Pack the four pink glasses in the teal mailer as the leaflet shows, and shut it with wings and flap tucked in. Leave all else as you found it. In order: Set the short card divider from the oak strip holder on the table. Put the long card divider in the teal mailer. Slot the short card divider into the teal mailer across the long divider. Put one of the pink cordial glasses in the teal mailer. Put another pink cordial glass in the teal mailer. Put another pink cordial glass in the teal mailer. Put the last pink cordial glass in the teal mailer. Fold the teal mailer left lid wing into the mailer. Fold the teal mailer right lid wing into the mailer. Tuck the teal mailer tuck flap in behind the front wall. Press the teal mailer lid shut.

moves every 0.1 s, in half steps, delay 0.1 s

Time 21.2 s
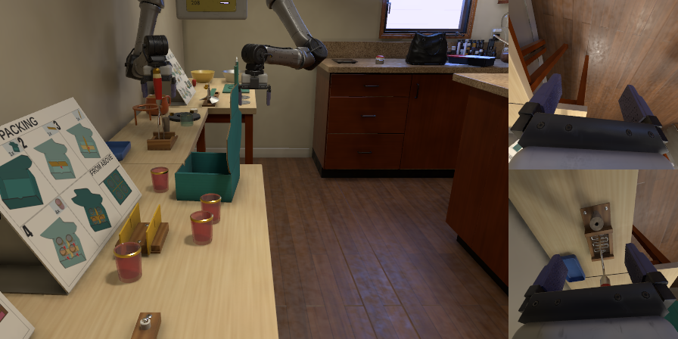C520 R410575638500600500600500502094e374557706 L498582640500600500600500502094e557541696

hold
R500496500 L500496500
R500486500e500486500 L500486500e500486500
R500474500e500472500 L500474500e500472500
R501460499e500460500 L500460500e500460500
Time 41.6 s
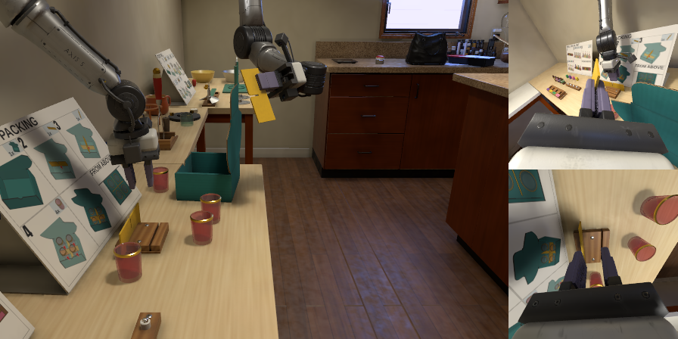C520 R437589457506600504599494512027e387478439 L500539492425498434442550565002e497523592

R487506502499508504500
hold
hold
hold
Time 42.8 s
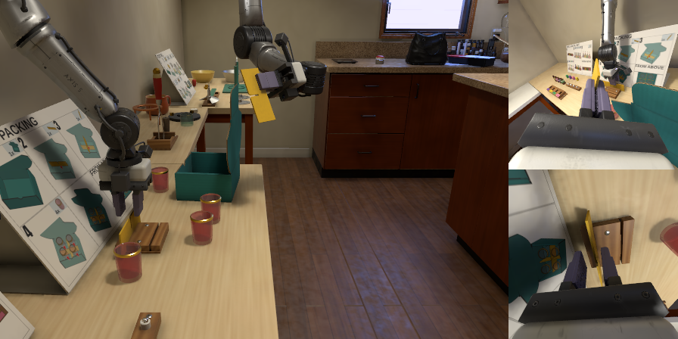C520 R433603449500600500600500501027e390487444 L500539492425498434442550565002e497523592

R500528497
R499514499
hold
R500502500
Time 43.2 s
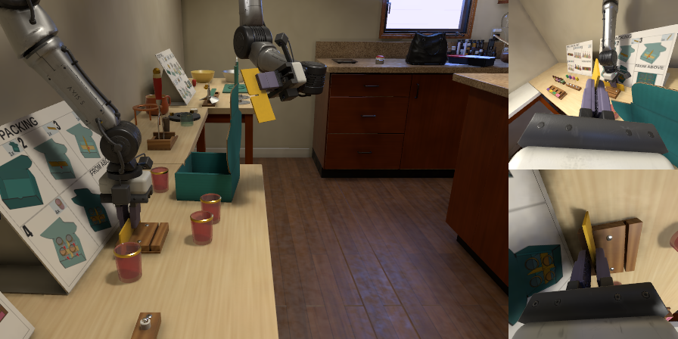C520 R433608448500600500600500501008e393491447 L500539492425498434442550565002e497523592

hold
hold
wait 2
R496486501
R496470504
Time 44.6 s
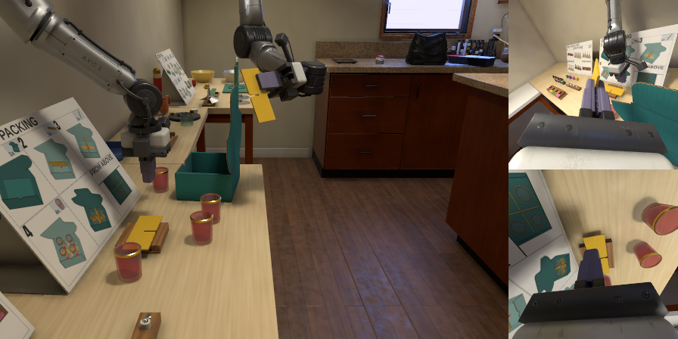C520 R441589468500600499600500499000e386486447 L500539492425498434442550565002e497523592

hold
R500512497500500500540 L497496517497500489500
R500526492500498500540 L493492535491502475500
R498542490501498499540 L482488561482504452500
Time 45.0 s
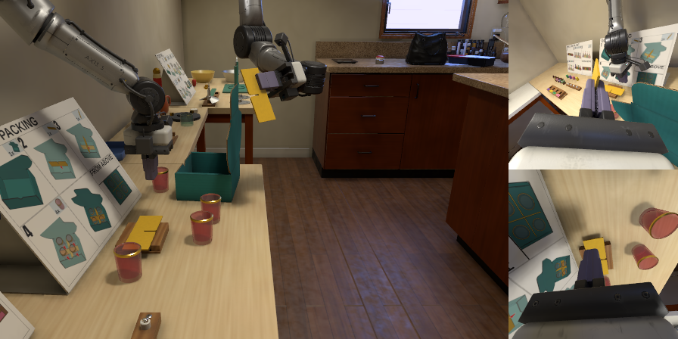C520 R441590468500600499600500499000e386487448 L500539493425499434444552564002e497523594

R498548487503498500540 L467484577474508432500
R497542489501498501540 L442486580469516417500
R500528492500498500540 L420492570468522410500
R499512496500500500539 L405504555469530411500
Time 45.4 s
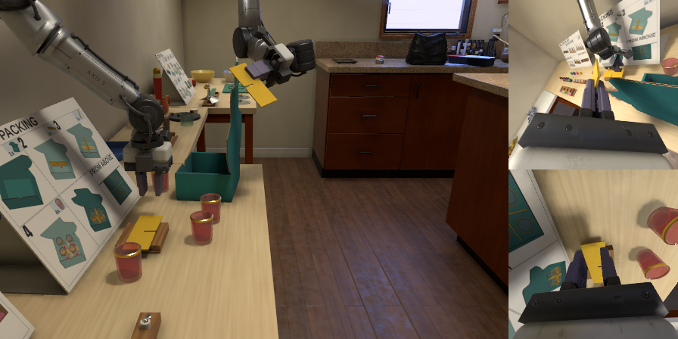C520 R441598466499600500600501501029e389491450 L493536507426523437478580556002e495524611

R500504497500500500500 L396518544472536414500
R500500500 L401536538473542418500e488496530
L410552538478546422500e490496521
L423570542482552427500
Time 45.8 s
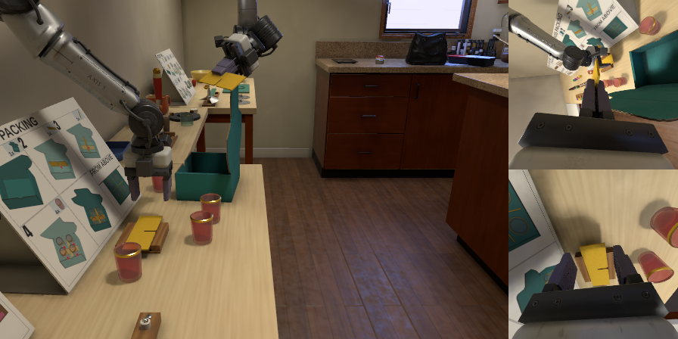C520 R441600466500600500600500501065e390492451 L473540517437555446542583535002e492522622

L434582548485554429500
L446594553489558434500
L451598556494560438500
L457600556498562442500
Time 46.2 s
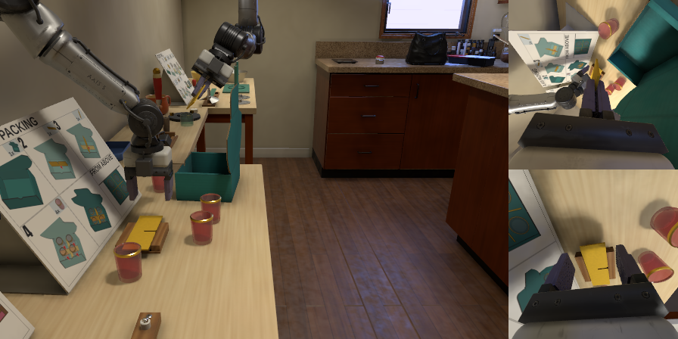C520 R441600466500600500600500501068e390492451 L458556526453578460585552501002e493522625

L460600556501562448500
L460600556504566450500
L457600556508570452500
L457598556514572455500
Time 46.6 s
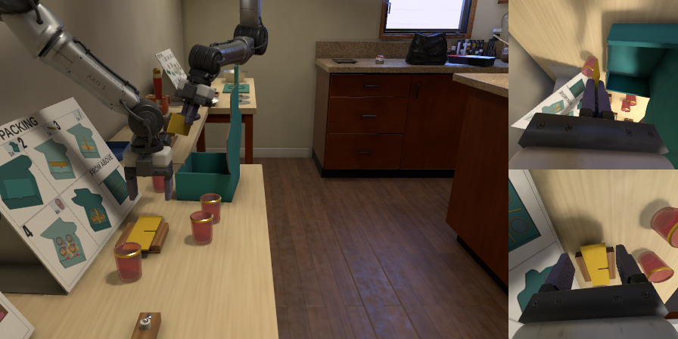C520 R441600466500600500600500501068e390492451 L449577538472593477590517460002e495522622

L460594556516572460500
L468578547515562467500
L476560536512546476500
L485536521510526487500
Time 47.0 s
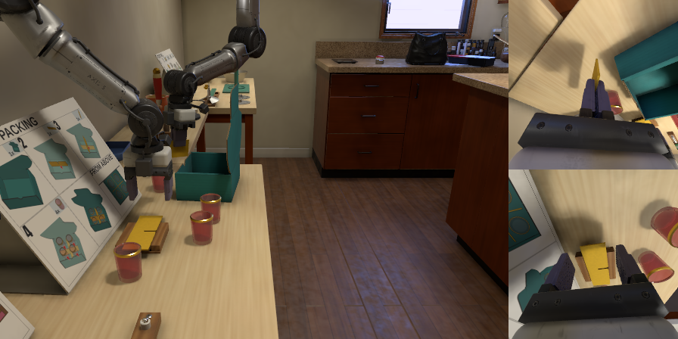C520 R441600466500600500600500501068e390492451 L441596548494600495562500421002e492524612

L492518511
L496506504501502499500
hold
hold
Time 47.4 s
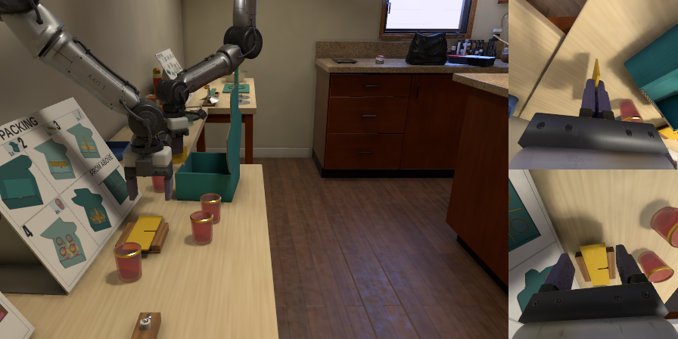C520 R441600466500600500600500501068e390492451 L439601551500600500552500415002e489524608

hold
R500510497 L500506500
R497522494 L500514500
R496538493 L500524500
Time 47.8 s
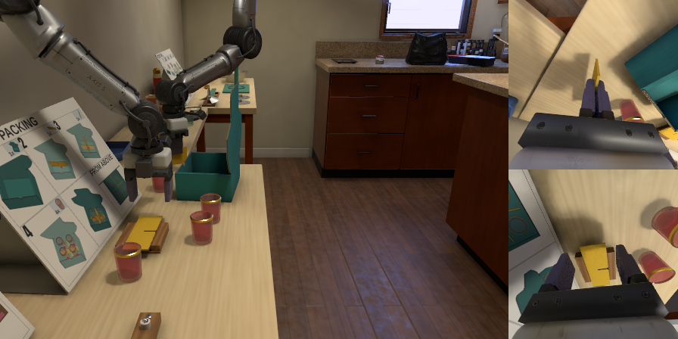C520 R441601465500600500600500501068e390492451 L439602551500600500552500415002e488524608

R494546492 L501532499
R496546493 L500530500
R499540496 L500524500
R500528500 L500516500
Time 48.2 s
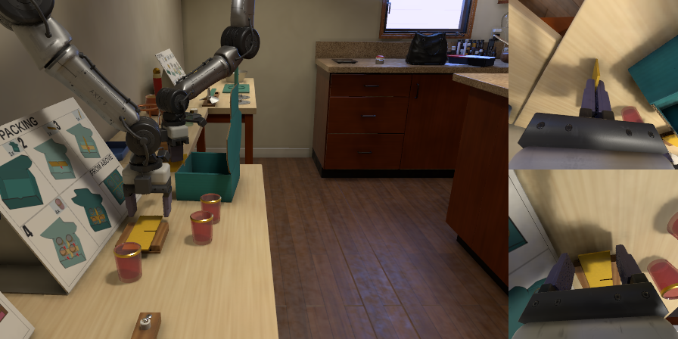C520 R440610464500600500600500501068e393497454 L439608551500600500552500415002e487524606

R499516501
L501512501
hold
R501500499500500500477 L501512501500500503514
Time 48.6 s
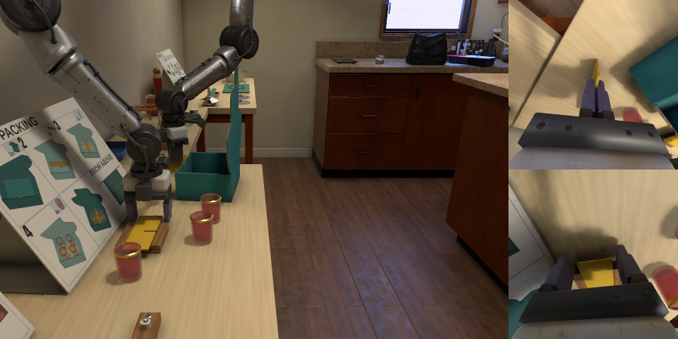C520 R440613464500600500600500501068e395500456 L439608551501600500552500415002e486523605

hold
hold
R497498500
hold
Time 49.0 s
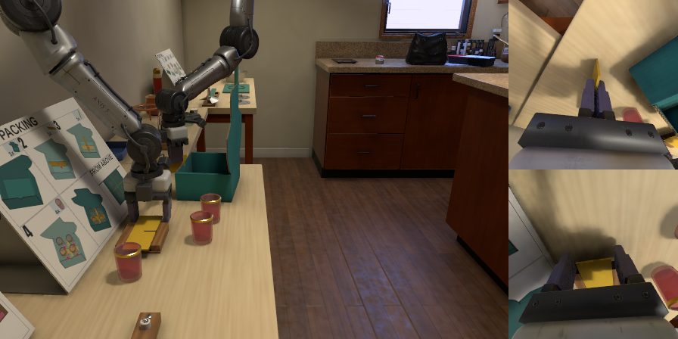C520 R440614464500600500600500501059e395500456 L439608551500600500552500415010e486523605

hold
hold
hold
R500500500500500500492
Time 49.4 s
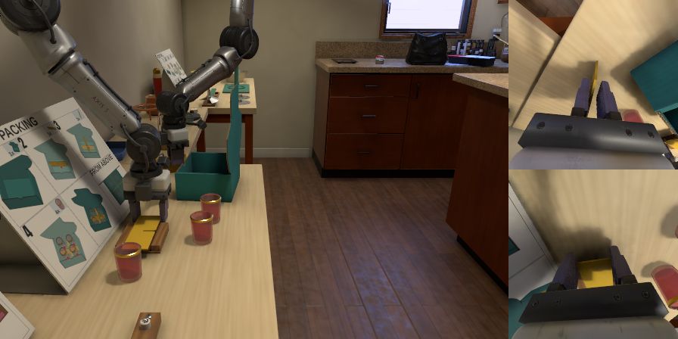C520 R440613464500600500600500501051e395500456 L439610551500600500552500415016e486524605

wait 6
L500500500500500500484
hold
hold
hold
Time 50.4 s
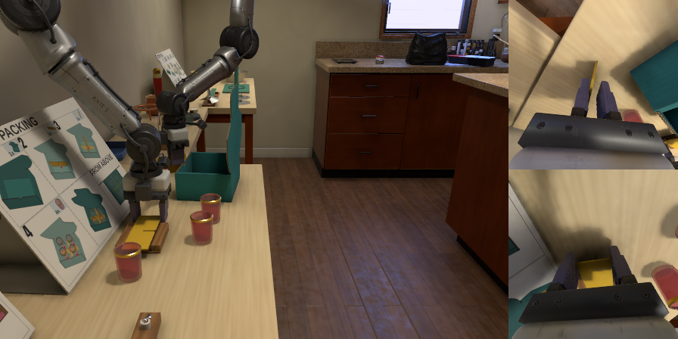C520 R440613464500600500600500501051e395499456 L439610551500600500552500415012e486523605

hold
hold
L500500500500500500516
hold
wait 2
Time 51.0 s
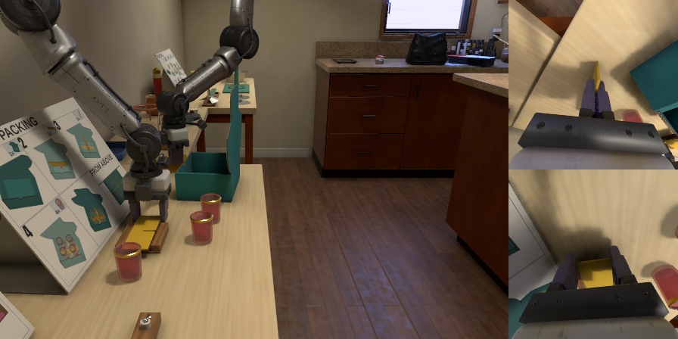C520 R440613464500600500600500501051e395499456 L439610551500600500552500415002e486523605

hold
hold
hold
hold
R500494500 L500488500
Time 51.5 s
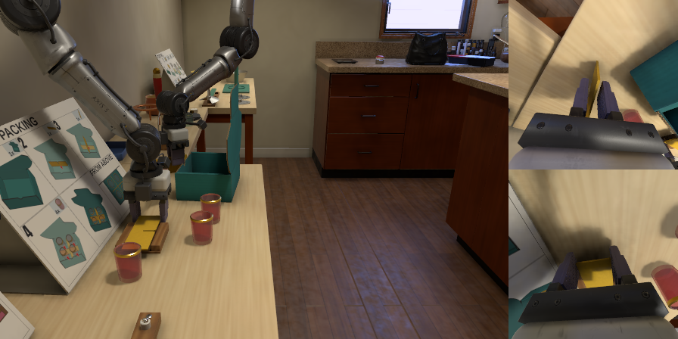C520 R440613464500600500600500501051e395499456 L439610551500600500552500415018e486523605

R500486500 L500470500
R500466500e487476479 L501444499e524502518
R501444501501498499500 L503422497499502501508
R500426506506496500500 L508408483497506506500
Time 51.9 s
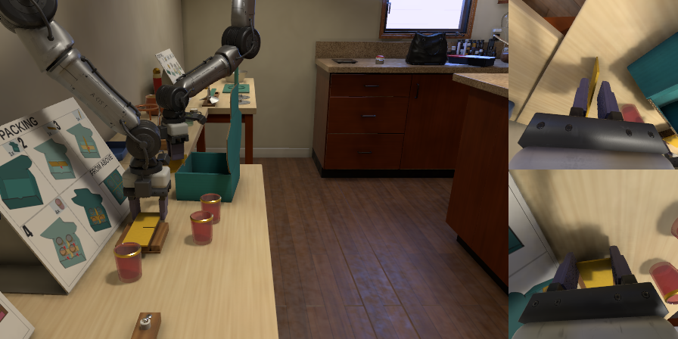C520 R440610464500600500600500501051e393497454 L439604551500600500552500415018e488524607

R496418516514490503500 L514402472497508511500
R496414535530476504500 L526398456496512518500
R495414557548464502500 L532396444495516526500
R492416574561456498500 L535396439493518527500
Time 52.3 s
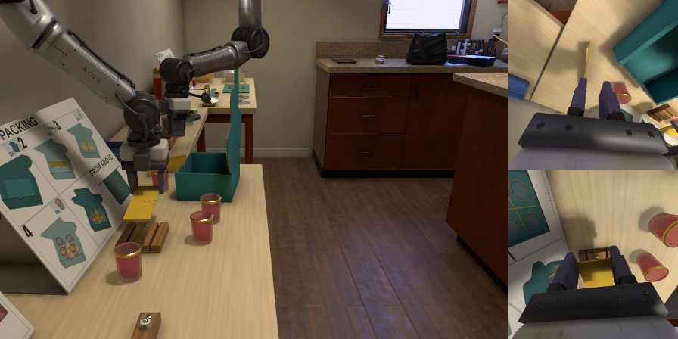C520 R439594467498599510600501510051e389486444 L442584546492600498547502412026e496524610

R491414581566452495500 L533398440492518526500
R490412582571452491500 L533396440490518527500
R493410582573454485500 L535394439490518527500
R493410582576460479500 L536392437488518527500
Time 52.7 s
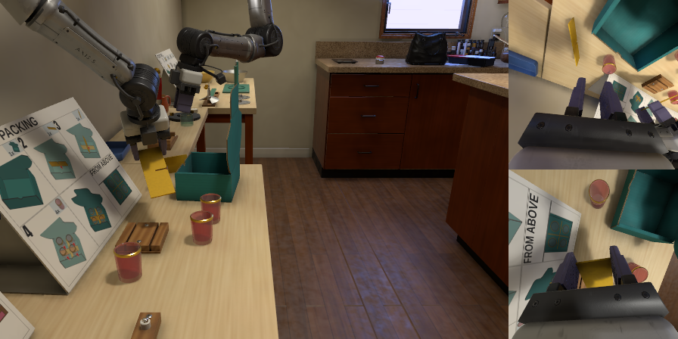C520 R437576483491586550591487539051e393476434 L449562534473596494535504406026e507523604

R493408582576464474500 L533394440488518527500
R493408579576468471500 L528408449489516523500
R493406576576474468500 L521428459490512519500
R494410572576480465500 L514456474494506511500
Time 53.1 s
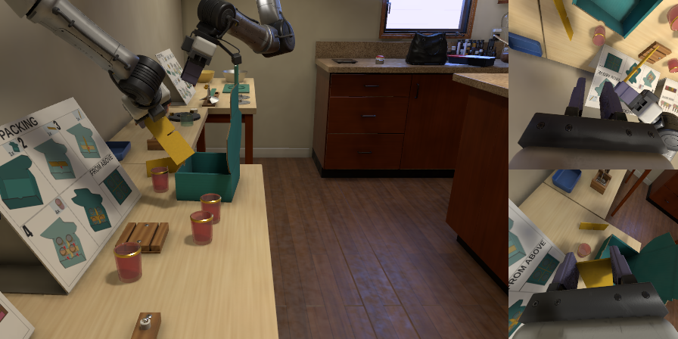C520 R436557499484552584574450545051e393475433 L456541523456589491523501403026e516520595

R495416568572486464500 L507478487
R496430555560492470500
R496444541548496477500
R499466524528498485500 L500500500500502500500
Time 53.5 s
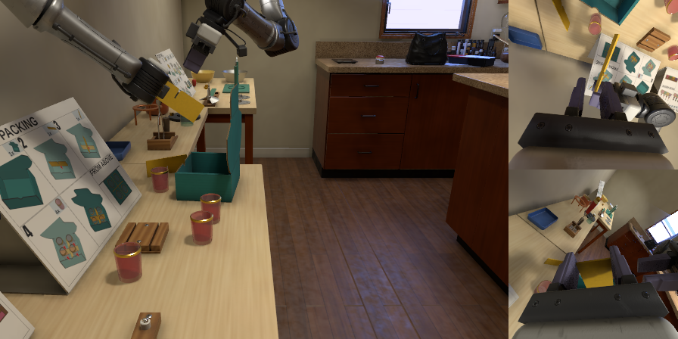C520 R434540513481512597554419520051e392479437 L458535519451587490520500402026e518519592

R500484514
R500494506
hold
hold
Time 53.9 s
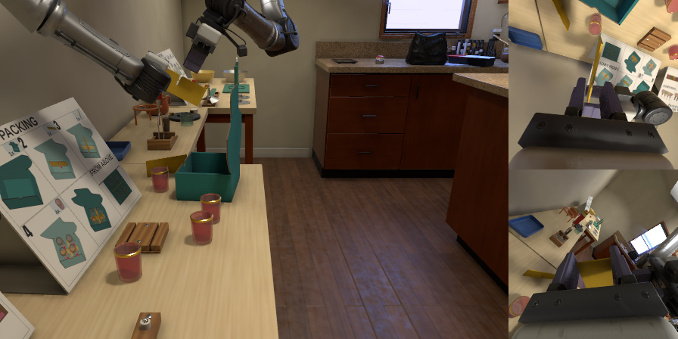C520 R434536516480501598549413510051e391481438 L458535519451587490519500402026e518519592

hold
L497506500
L493514499499498501500
L484526496
L480534495
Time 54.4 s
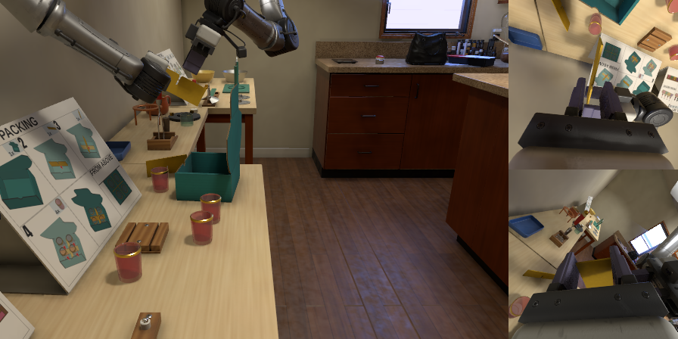C520 R434536516481501598549414510051e391481438 L457536519451587490520500402026e518519592

L479534493
L480530495499500499474
L487522496
L493514499
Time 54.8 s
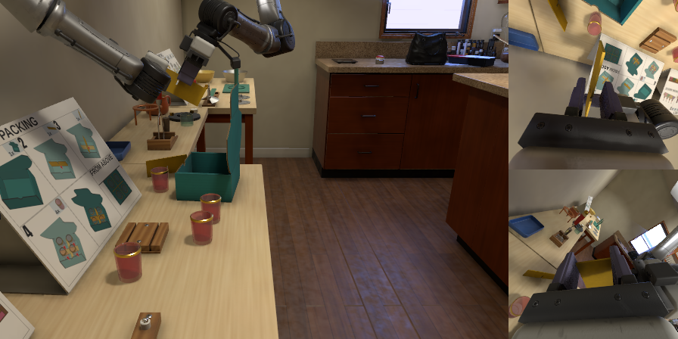C520 R434536516481501598549414510051e391481438 L453543518451587489520499402026e515520593

hold
hold
hold
hold
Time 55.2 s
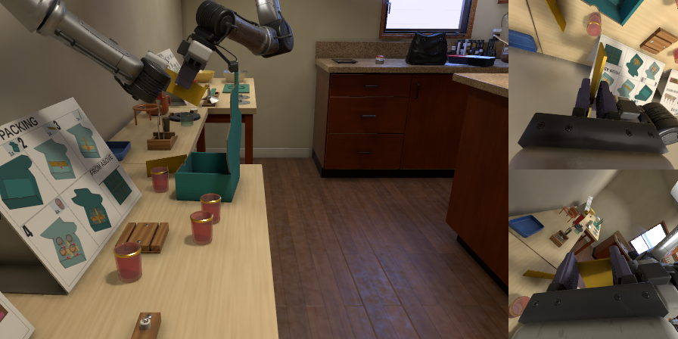C520 R434536516481501598549414510051e391481438 L452545518451587489520499402009e514520593

hold
hold
R500500500501500499515
hold
hold
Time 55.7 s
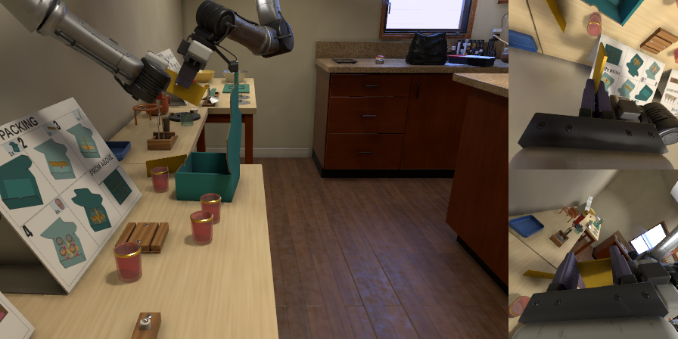C520 R434536516480501598549413510051e391481438 L452545518452587489520499402002e514520593

hold
L500500500
hold
R500500494
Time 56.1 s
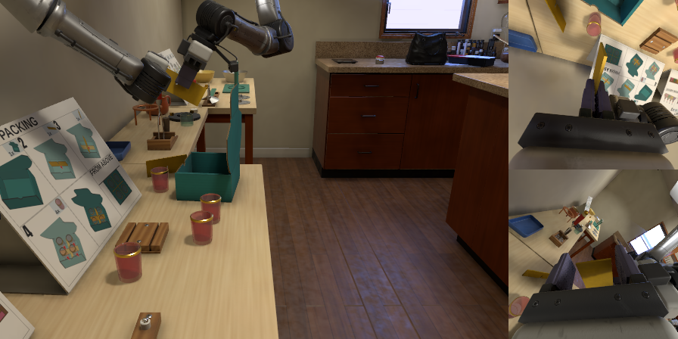C520 R434536516480500598549413510066e391481438 L452545517451587489520499402002e514520593

R503500483
R504504465497500500479
R504514448493498496500
R489536445481492488500
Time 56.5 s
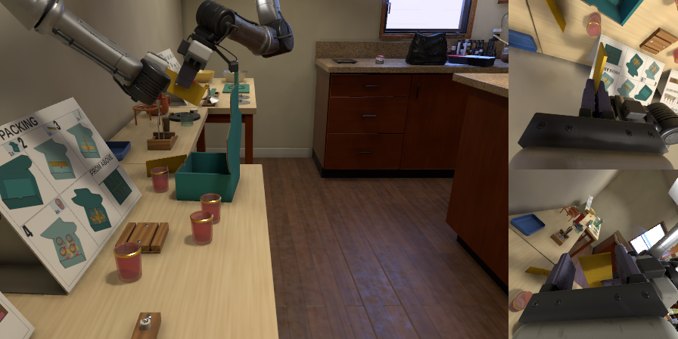C520 R434536511480502598548413511066e392480437 L452545517451587489520499402002e514520593

R468566455467486476500 L497504500503498500500
R449590470454482467500 L487516504508486497500
R437606475446476461500 L472536509518468490500
R435608478444472460500 L466558512528448483500
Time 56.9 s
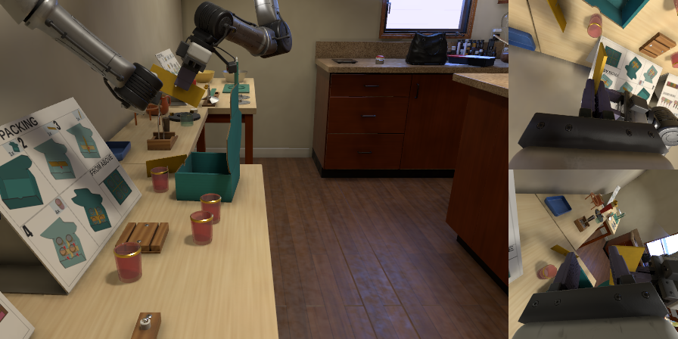C520 R427551503474530592529412537045e392477435 L451547518453588489527502404002e513521593

R437604478446468464500 L476576513535430476500
R449586481456472471500 L497584514535420473500
R466560486467480479500 L519586512532416470500
R481534490480488489500 L544584509526414470500
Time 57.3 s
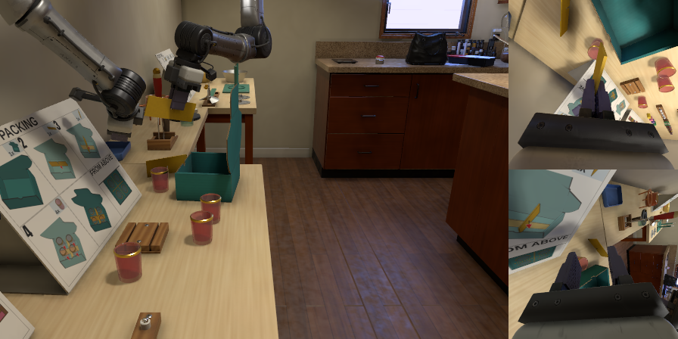C520 R416570499468564570499426568045e389477437 L447563520473596493571515431002e497523596

R493514496 L565584508521414470500
R499504499 L569578506514424472500
L557566505510444479500
L534546502505466486500
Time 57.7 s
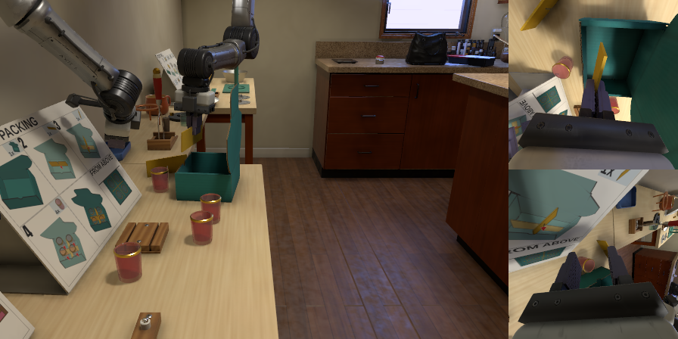C520 R414573498468569565494431572045e389477437 L460580522496600498598504482002e488523600

L516528501
L504512499
L501504499
hold
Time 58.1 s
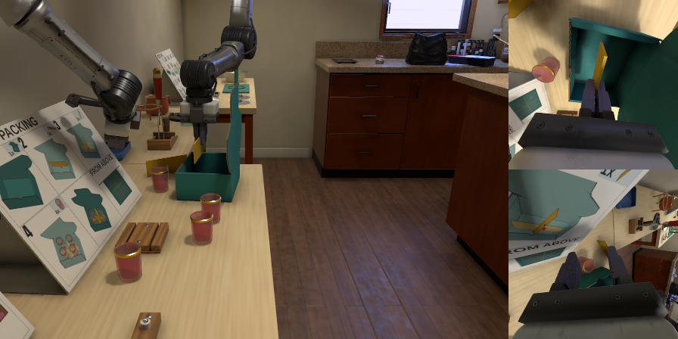C520 R414573498468569565494431572045e389477437 L463585522500600500600500492002e486523599

hold
hold
L506510500
L513524498
L524544498
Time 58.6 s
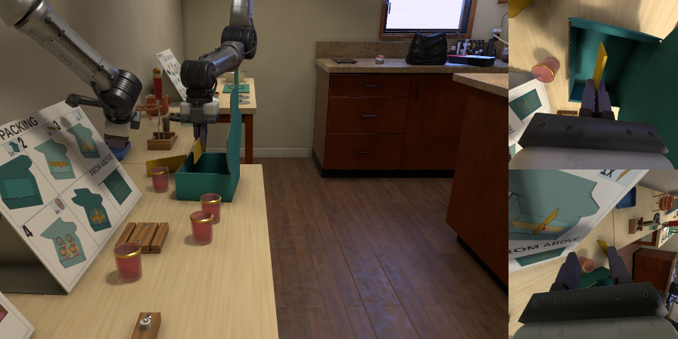C520 R414573498468569565494431572045e389477437 L463585522500600500600500492002e486523599

L530558495
L527570498
L518574498
L508564500
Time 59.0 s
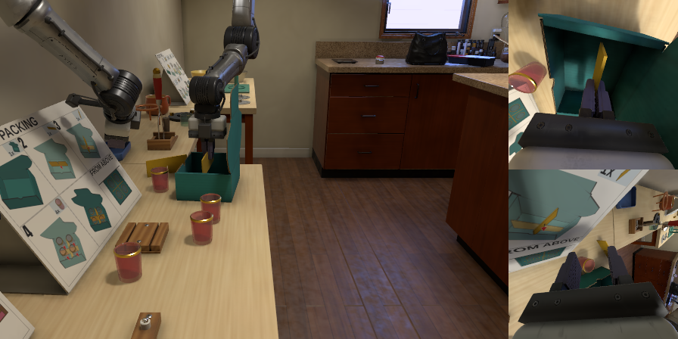C520 R414573498468569565494431572045e389477437 L468597522500600500600500492002e488523596

L501550499497500500500
L499530499
L499516501500500500513
L500506500
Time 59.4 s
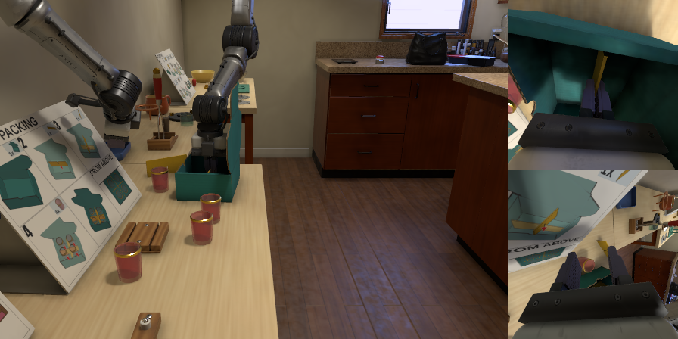C520 R414573498468569565494431572045e389477437 L469608521500600499600500492002e488523591

L500502500
hold
hold
hold
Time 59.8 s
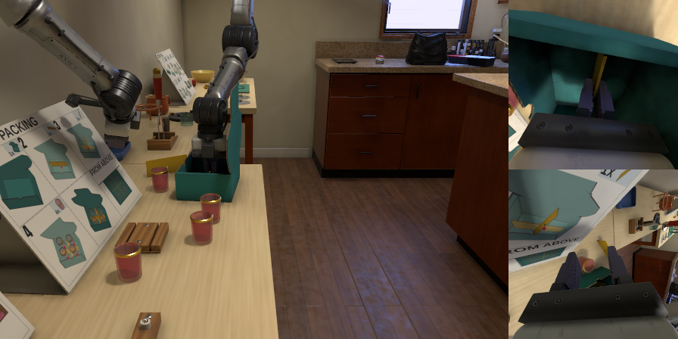C520 R414573498468569565494431572045e389477437 L469609522500600499600500492012e487522591

hold
hold
R511504511491496492481 L500486500
R526510525481492485500 L500470500
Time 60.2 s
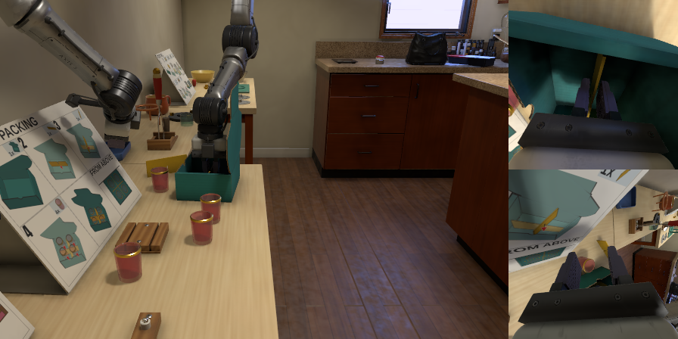C520 R414573498468569565494431572045e389477437 L469609522500600499600500492015e487522591

R546518545471486475500 L500448503e513504527
R562526557461482468500 L502434507e515504534
R566528564453478462500 L502424518e513504547
R560528564449474461500 L499422538e512504559
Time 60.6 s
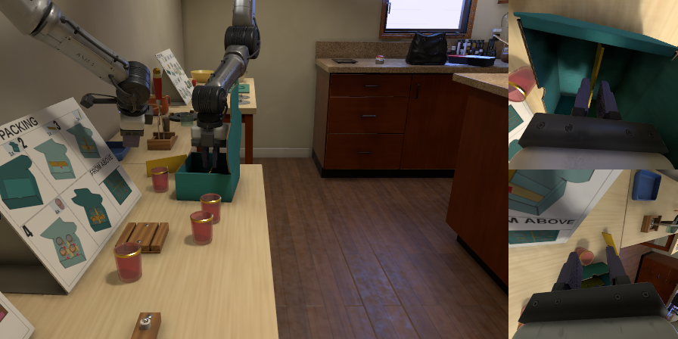C520 R422577506475584548477447582037e388484443 L469599522500600499600500492015e489523596

R545528569449474464500 L496422555
R526532576450476468500 L498422568
R498534582459480476500 L498432568
R466536587474486486500 L499450552
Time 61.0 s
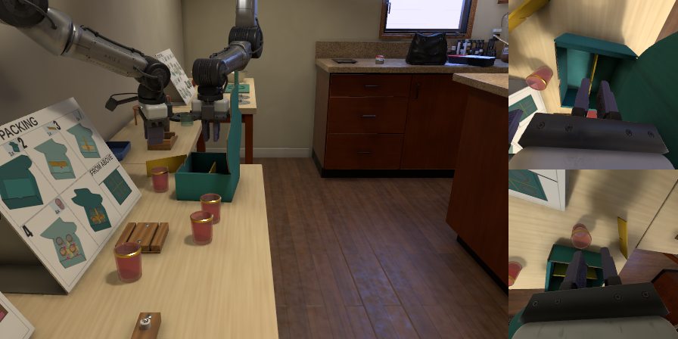C520 R432583520494599512454486587026e385497462 L469583532500600499600500492015e491524610

R446534578487494493500 L499472530
R440528562 L499488510
R451520544 L500498503
R471512524
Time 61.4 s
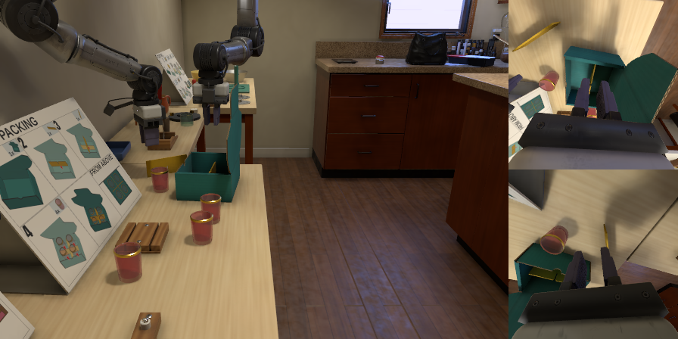C520 R423590536501600500448500585026e381502479 L469575539500600499600500492015e492523618

R487504510
hold
hold
hold
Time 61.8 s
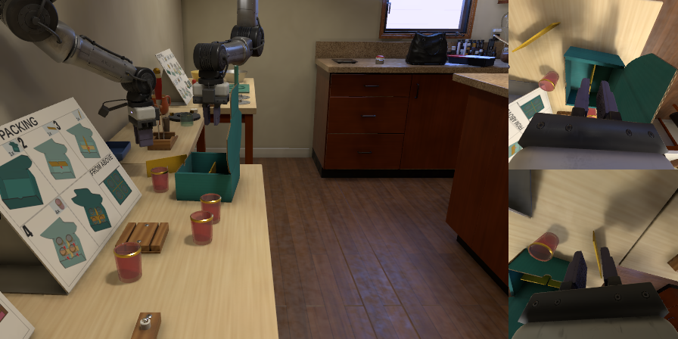C520 R419591539500600500448500585026e379502482 L469575539500600499600500492015e492523618

R506508503
R511516506
R523530514
R529542519
R530552521
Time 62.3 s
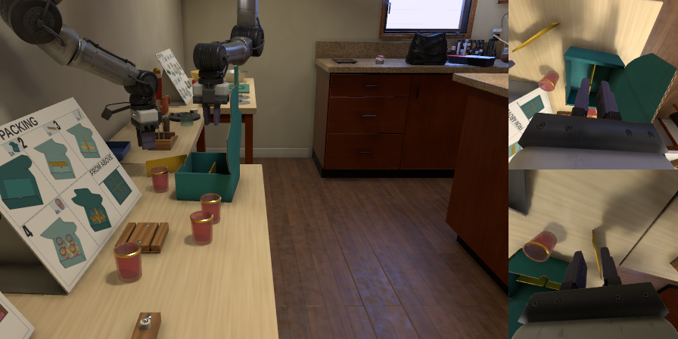C520 R421594540500600500448500585026e381504484 L469575539500600499600500492015e492523618

R526554517
R514550508e533524521
R507542504500500500474e527518512
R500528500
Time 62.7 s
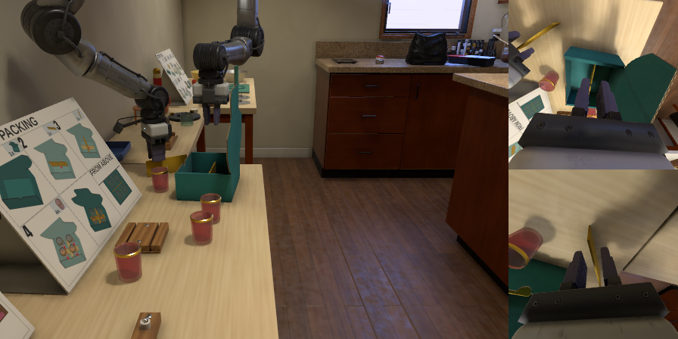C520 R426605544500600500448500585026e388510491 L469575539500600499600500492015e492523618

R500514500
hold
hold
hold
